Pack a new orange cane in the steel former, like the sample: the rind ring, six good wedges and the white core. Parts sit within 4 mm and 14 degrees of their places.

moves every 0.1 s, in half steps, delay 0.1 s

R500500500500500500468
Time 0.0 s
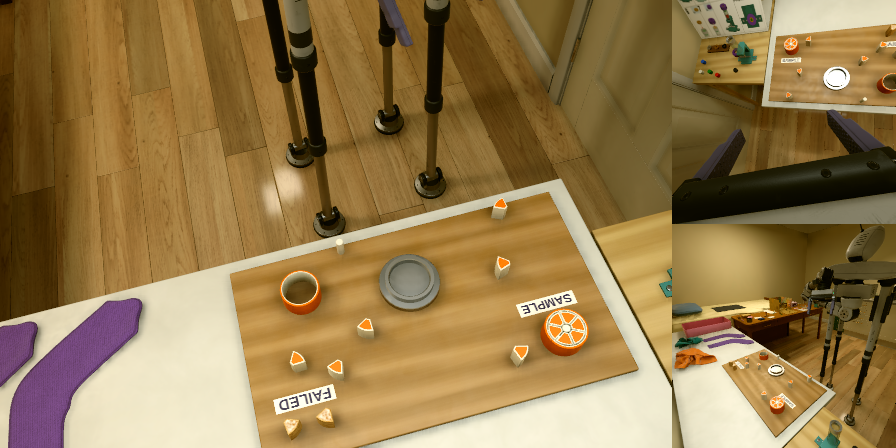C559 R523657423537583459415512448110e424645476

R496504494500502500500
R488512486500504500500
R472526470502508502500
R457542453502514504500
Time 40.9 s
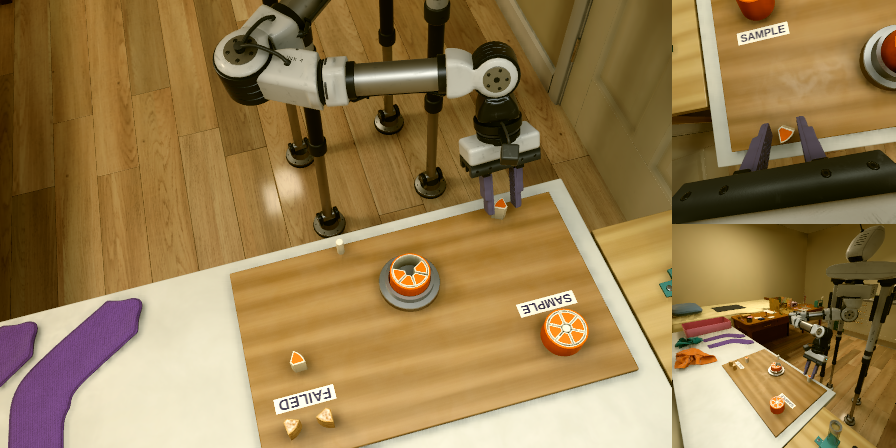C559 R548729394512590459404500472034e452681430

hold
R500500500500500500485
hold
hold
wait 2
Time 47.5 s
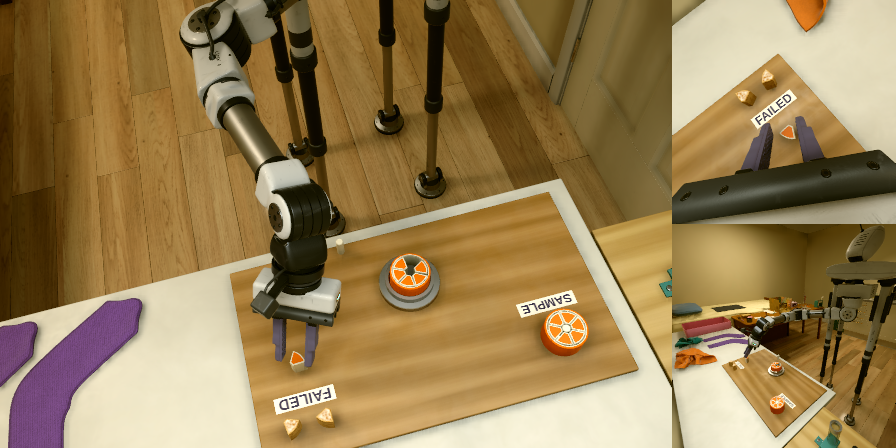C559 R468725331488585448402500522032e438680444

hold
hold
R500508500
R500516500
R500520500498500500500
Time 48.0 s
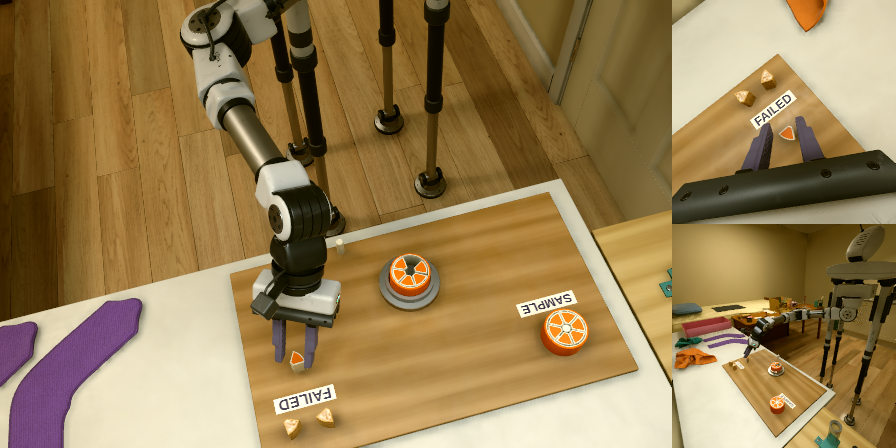C559 R468726330488584448402500522032e438680444

R500518498
hold
R500504500
hold
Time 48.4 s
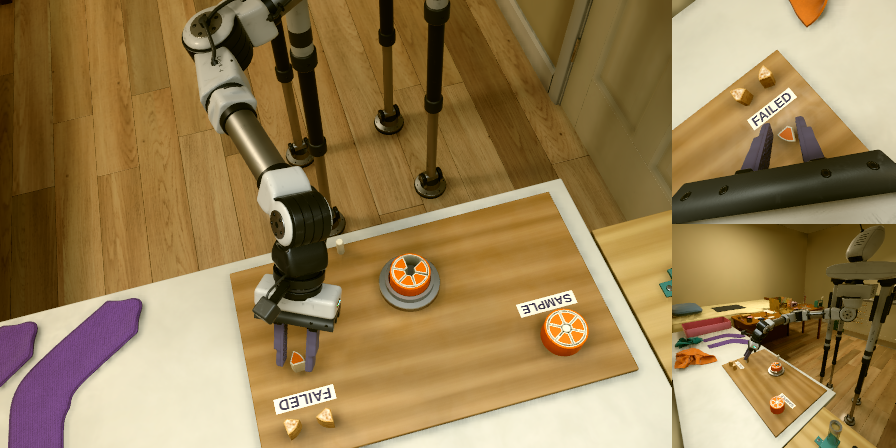C559 R468729330488584447402500522032e439682444

R500500500500500500488
hold
hold
hold
R500494500
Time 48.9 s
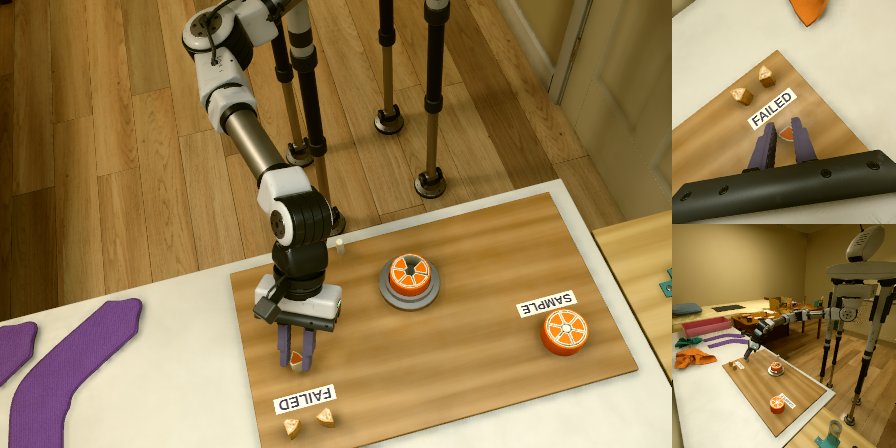C559 R468728330488584447402500522022e439682444

R500480500
R502458502
R504436504
R518432514500494500500
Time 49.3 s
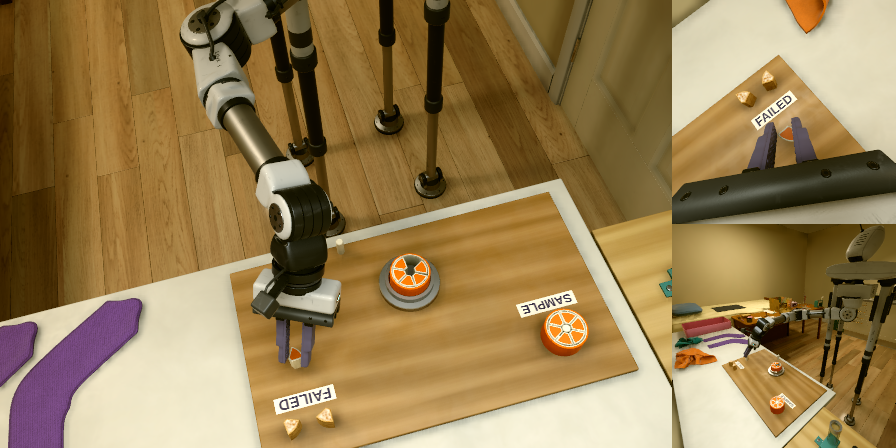C559 R468723330488584447402500522021e438680444

R540448531500488500500
R563472549502480500500
R581490563502474500500
R589498573500470500500
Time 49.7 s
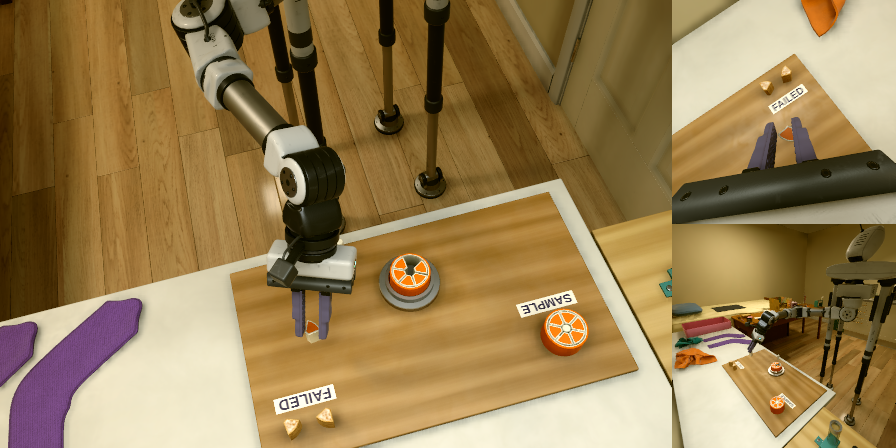C559 R477714338493584446401500512021e436675446

R593502577500470500500e486518526
R593502575500470500500
R595502575502470498500
R591502573502470498500
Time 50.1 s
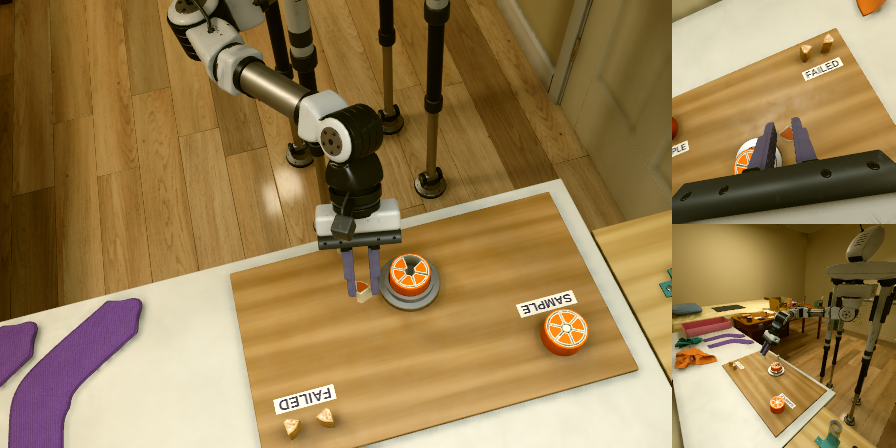C559 R495714353504584445400499491021e433678451

R587502569502472500500
R569506555500476500500
R545512537500484500500
R522514520
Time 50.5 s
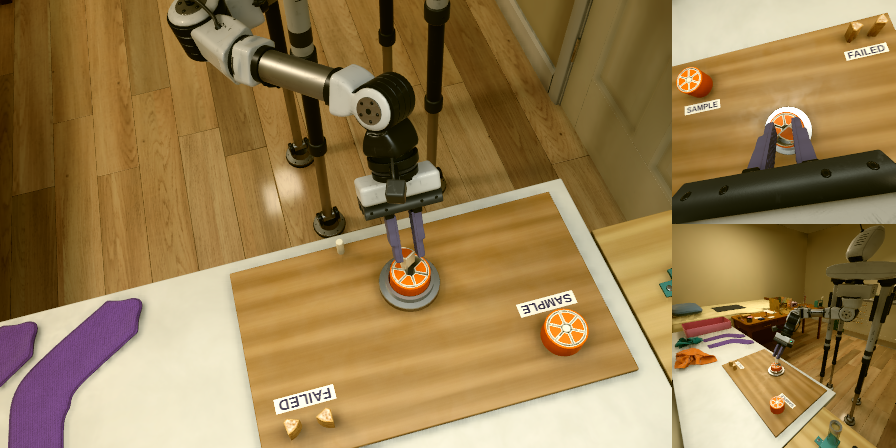C559 R511714366514584447404499473021e433679452

R510508508
hold
hold
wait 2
R500504498500498500496
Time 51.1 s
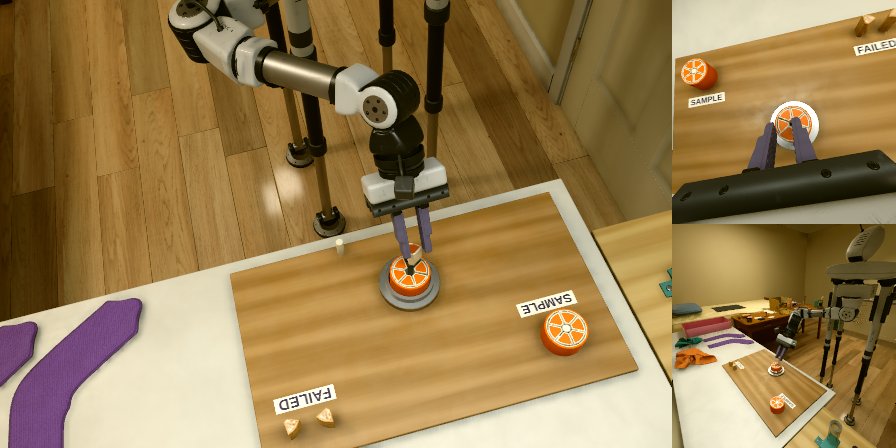C559 R513716368515584448404499472021e433680452

R500510498500496500509
R500514498
R498518500
R498524500
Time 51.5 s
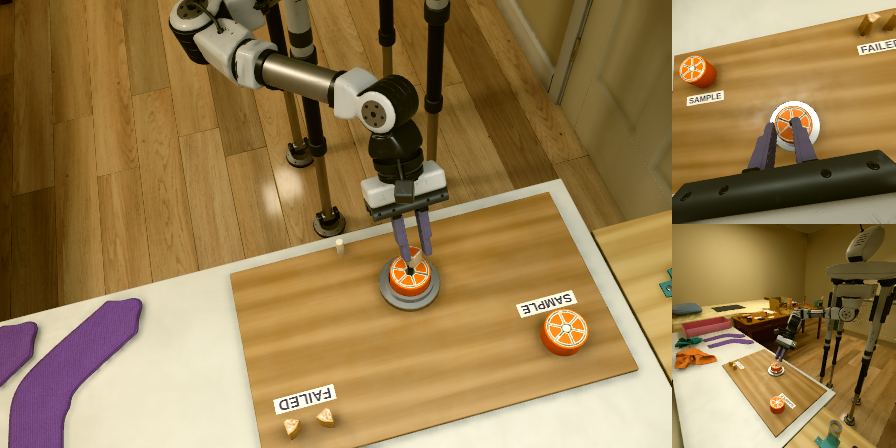C559 R513718367516584448405499470022e433681453

R500530502
R500530502
R500524502
R500514500
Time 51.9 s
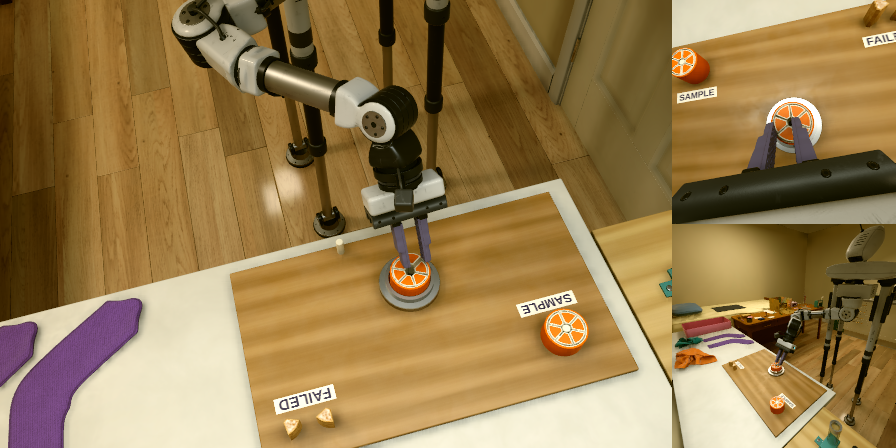C559 R513723368516584448405499470022e433684453

R500504500
hold
hold
R500500500500500500510
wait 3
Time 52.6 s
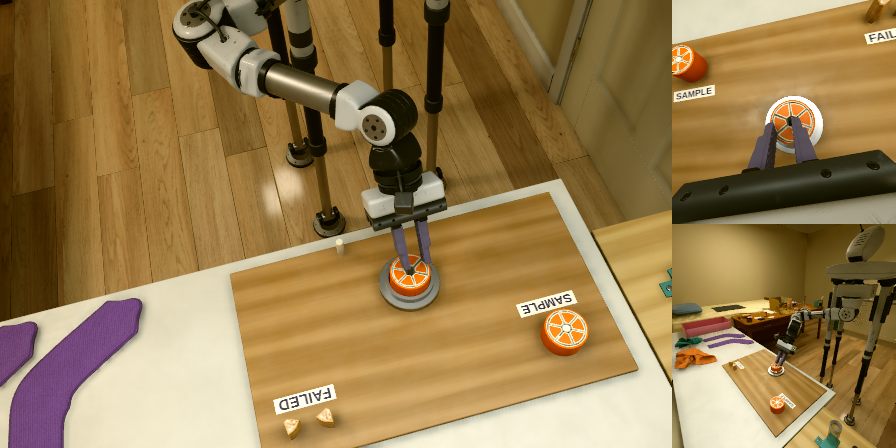C559 R513725368516584448405499470022e433685454

hold
hold
R498494500502500500497
R494486502502502500500
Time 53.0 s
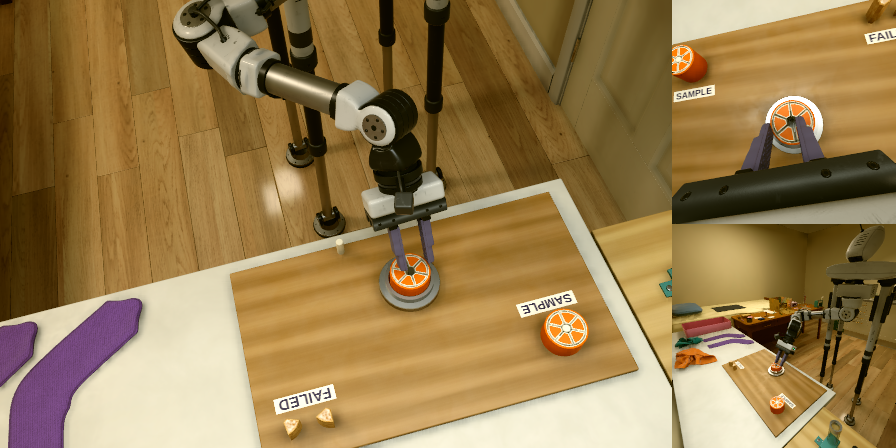C559 R513725368516584448405499470032e433685454

R478482508502506500496
R456488519504512500500
R430496529508518500497
R409502537510522500500
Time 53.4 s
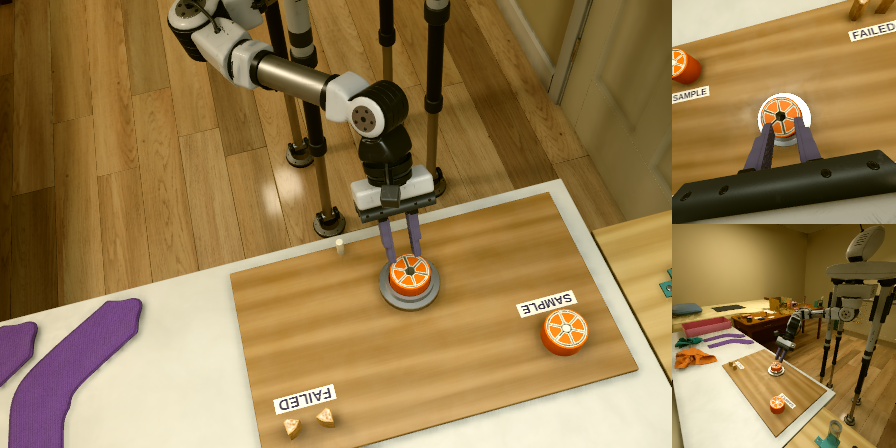C559 R508722369514585449403500474028e431683456

R401504539510524502500
R405506537510524502500
R426510529508520502500
R454516519506512502500
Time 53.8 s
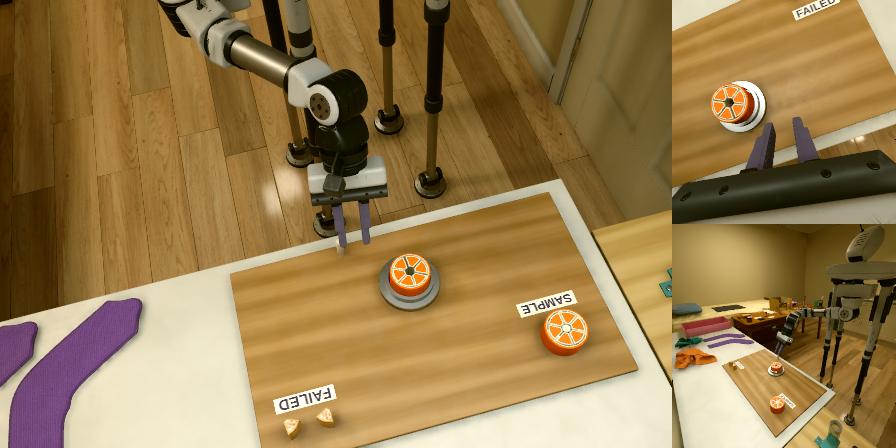C559 R488723377504589454400501492025e425682469

R478516510
R494510504502502500500
R498502500
hold
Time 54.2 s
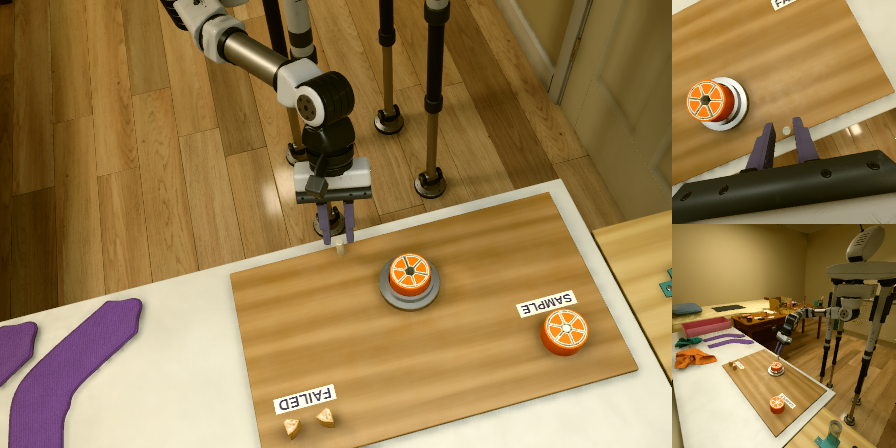C559 R483725379502590456400500496025e424682474

hold
R500506500
R500514500
R500520498
R500518498
